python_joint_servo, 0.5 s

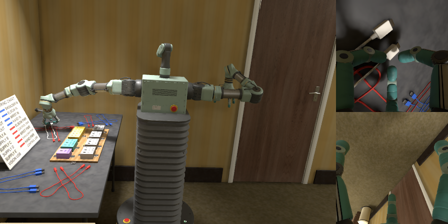R joints 97 100 -67 128 -134 150 150, 232 -473 274, 0 0 -100, 100 0 0, 142, tips 0 -82 147, 71 41 147, -71 41 147. L joints 79 55 128 43 -47 -83 114, 355 806 27, 56 7 -83, 76 35 54, 22, tips 0 20 133, 16 -9 132, -16 -9 132. Torso joints 311. Base. Camera -1632 124 719, 96 -9 -27, -8 -99 7
right.servo_j([1.691, 1.751, -1.177, 2.239, -2.330, 2.616, 2.614])
right.gripper.move(0.142)
right.move_thumb(0.000, -0.082, 0.147)
right.move_index(0.071, 0.041, 0.147)
right.move_middle(-0.071, 0.041, 0.147)
left.servo_j([1.376, 0.963, 2.242, 0.753, -0.823, -1.441, 1.994])
left.gripper.move(0.022)
left.move_thumb(0.000, 0.020, 0.133)
left.move_index(0.016, -0.009, 0.132)
left.move_middle(-0.016, -0.009, 0.132)
torso.move(0.311)
base.move(0.000, 0.000, 0.000)

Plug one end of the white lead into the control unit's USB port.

left.servo_j([1.405, 0.859, 2.176, 0.942, -0.745, -1.352, 1.792])
left.gripper.move(0.024)
left.move_index(0.018, -0.010, 0.133)
left.move_middle(-0.017, -0.010, 0.133)
